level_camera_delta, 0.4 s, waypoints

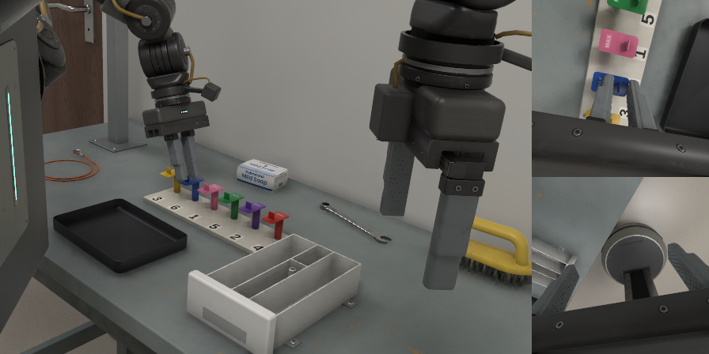R 133 200 421, 0 100 0, 7 0 -100, 110. L -110 390 1001, 25 94 -23, -65 -1 -76, 18. Camera 1222, 3 36 93, 100 -8 0

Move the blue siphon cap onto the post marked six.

R500500500 L493453506500499499522
